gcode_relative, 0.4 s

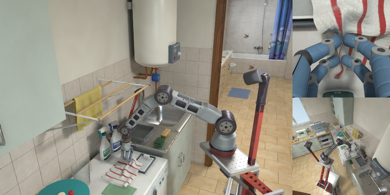R 741 -335 904, 1 -1 -100, 70 72 0, 0, tips 18 -5 146, 18 10 147, -18 6 147, -18 -9 147. Base. Camera 1060 1154 1981, -28 -89 -37, -95 32 -3

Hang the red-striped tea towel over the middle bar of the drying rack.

G91 G1 X-15.4 Y31.7 Z62.2 A-1.4 B-5.5 C-12.7 S0.0
